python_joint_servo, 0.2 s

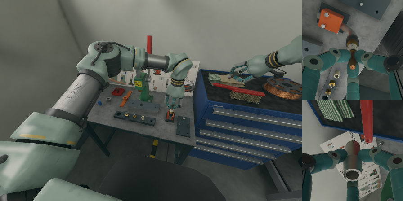R joints 90 48 -64 82 -128 85 50, 696 -301 332, 66 24 -71, -62 71 -33, 20, tips 0 -17 145, 15 9 145, -16 10 146. L joints 106 9 -107 82 -100 94 -86, 525 -1 181, 0 -1 -100, -60 -80 1, 7, tips 0 11 145, 10 -6 146, -10 -5 146. Torso joints 348. Base. Head 14 42. Camera 108 19 589, 72 18 -67, 24 -97 0
right.servo_j([1.573, 0.833, -1.122, 1.428, -2.242, 1.484, 0.869])
right.gripper.move(0.020)
right.move_thumb(0.000, -0.017, 0.145)
right.move_index(0.015, 0.009, 0.145)
right.move_middle(-0.016, 0.010, 0.146)
left.servo_j([1.854, 0.160, -1.864, 1.431, -1.745, 1.636, -1.501])
left.gripper.move(0.007)
left.move_thumb(0.000, 0.011, 0.145)
left.move_index(0.010, -0.006, 0.146)
left.move_middle(-0.010, -0.005, 0.146)
torso.move(0.348)
base.move(0.000, 0.000, 0.000)
head.move(0.245, 0.735)

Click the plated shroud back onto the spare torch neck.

right.servo_j([1.573, 0.834, -1.122, 1.428, -2.242, 1.484, 0.869])
right.gripper.move(0.005)
right.move_thumb(-0.001, 0.002, 0.135)
right.move_index(-0.008, -0.004, 0.130)
right.move_middle(0.009, -0.004, 0.129)
left.servo_j([1.871, 0.151, -1.892, 1.424, -1.709, 1.616, -2.150])
left.gripper.move(0.000)
left.move_thumb(0.000, 0.003, 0.141)
left.move_index(-0.002, 0.001, 0.138)
left.move_middle(0.004, 0.002, 0.138)
